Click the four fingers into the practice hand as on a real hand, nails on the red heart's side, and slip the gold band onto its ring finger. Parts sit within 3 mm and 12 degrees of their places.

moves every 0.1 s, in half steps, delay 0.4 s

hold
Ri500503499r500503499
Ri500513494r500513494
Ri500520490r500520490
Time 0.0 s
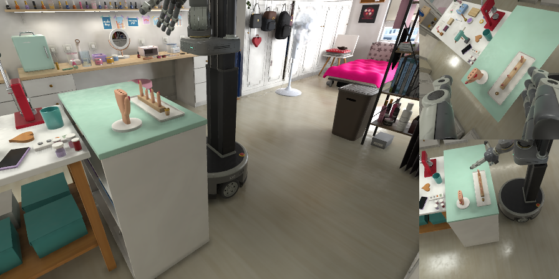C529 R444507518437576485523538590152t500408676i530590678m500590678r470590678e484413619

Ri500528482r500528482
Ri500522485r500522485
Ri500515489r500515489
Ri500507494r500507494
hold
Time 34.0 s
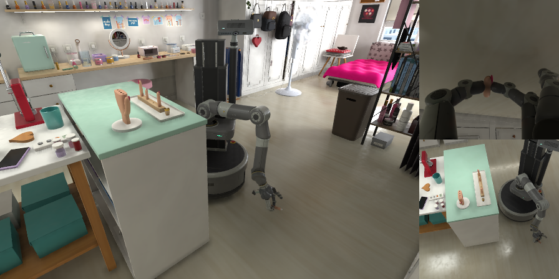C529 R605796540543588482542498591009t500480658i530606671m500512660r470600674e572638567

hold
R501496502
R501490502
R500484500e499484498
R500478500e499478498
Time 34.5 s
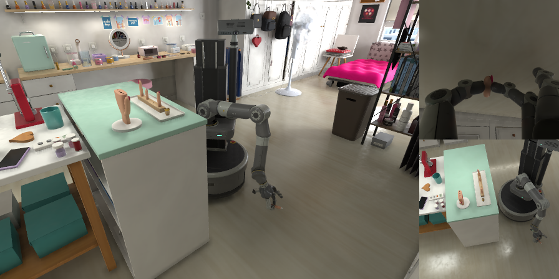C529 R605795540543588482542498591009t500480658i530598675m500512660r470598675e572636568

R502470499e500472500
R500466500e500466500
R499460498e499460498
R499456498e499456498
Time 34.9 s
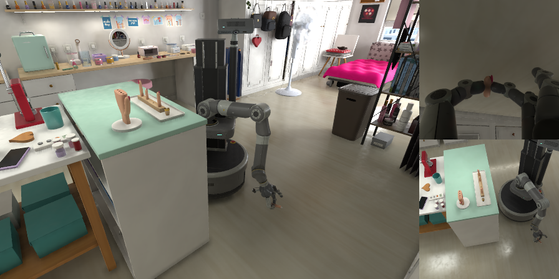C529 R605792540543588482542498591009t500480658i530597675m500512660r470597675e572634568

R500450500e498450501
R500458500e500458500
R500460500e500460500
R500460500e500460500
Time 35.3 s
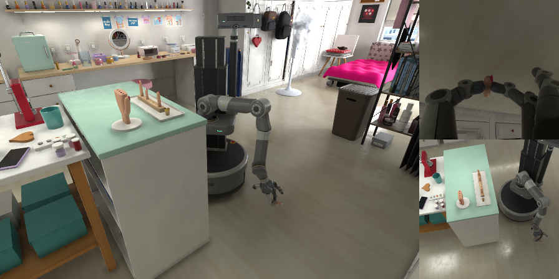C529 R605784540543588482542498591009t500480658i530597675m500512660r470597675e572626568

R500460500e500462500
R498462501e500462500
R500462500e500464500
R500466500e500466500
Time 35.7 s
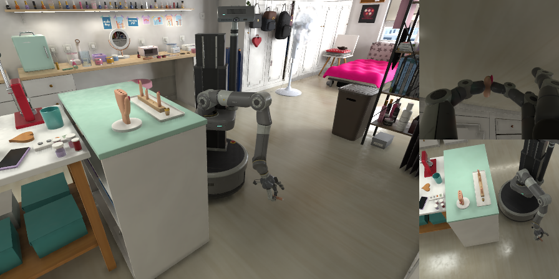C529 R605773540543588482542498591009t500480658i530597675m500512660r470597675e572616568

R500466500e500466500
R500464500e500464500
R500462500e500462500
R500462500e500462500
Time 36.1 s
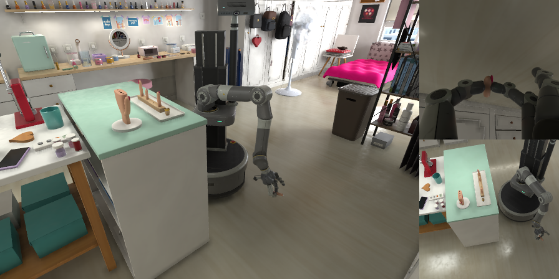C529 R605765540543588482542498591009t500480658i530597675m500512660r470597675e572607568

R500462500e500464500
R500466500e500466500
R500468500e500470500
R500470500e500470500
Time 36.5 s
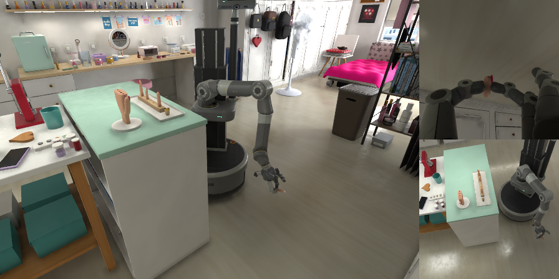C529 R605757540543588482542498591009t500480658i530597675m500512660r470597675e572599568

R500468500e500470500
R500468500e500470500
R500470500e499470498
R500470500e499470498
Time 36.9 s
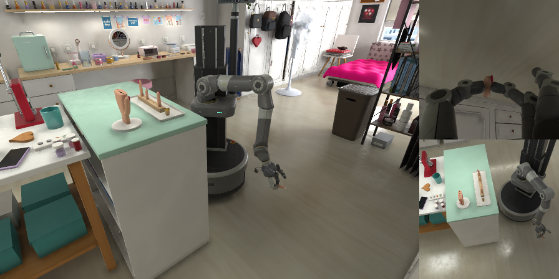C529 R605749540543588482542498591009t500480658i530597675m500512660r470597675e572591568

R498468501e500470500
R498468501e500468500
R500470500e502470499
R500464500e500464500
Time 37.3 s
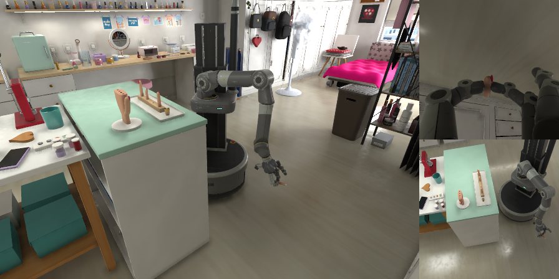C529 R605743540543588482542498591009t500480658i530597675m500512660r470597675e571585568

R500462500e500464500
R500464500e500464500
R500464500e500464500
R500464500e500464500
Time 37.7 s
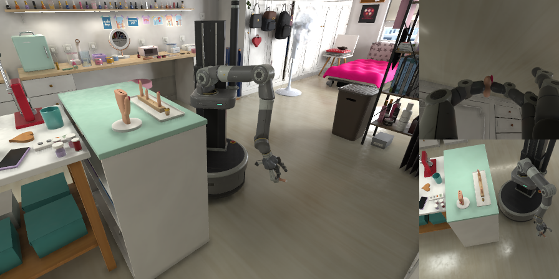C529 R605735540543588483542498591009t500480658i530597675m500512660r470597675e571578567

R500464500e500464500
R500464500e500466500
R500466500e500466500
R500466500e500466500
